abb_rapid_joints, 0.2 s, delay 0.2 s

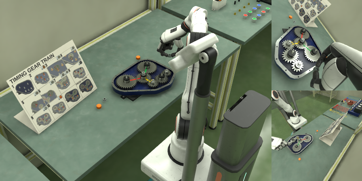R joints 56 24 85 12 90 -129, 484 -389 109, 0 -1 -100, 81 58 -1, 5, tips 24 47 155, 26 82 157, 9 63 90, -14 59 80, -31 59 73. Torso joints 370. Base. Camera -486 934 1322, 51 -54 -67, -73 -68 0
MoveAbsJ [55.7,24.2,84.7,11.5,89.7,-129.4], vmax, fine, tool0;
g_MoveTo 4.5;
Set_thumb [24.0,46.7,154.9];
Set_index [25.5,82.3,157.2];
Set_middle [9.4,62.8,90.2];
Set_ring [-13.8,58.8,80.4];
Set_little [-31.0,59.1,72.7];
Set_torso [370.3];
Set_base [0.0,0.0,0.0];

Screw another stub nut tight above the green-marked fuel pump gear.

MoveAbsJ [44.6,30.6,76.3,6.4,99.0,-138.0], vmax, fine, tool0;
g_MoveTo 0.0;
Set_thumb [25.1,56.5,150.9];
Set_index [27.5,72.3,152.0];
Set_middle [9.4,63.8,89.3];
Set_ring [-14.8,60.6,79.8];
Set_little [-30.5,59.1,72.5];
Set_base [-0.2,0.1,0.0];
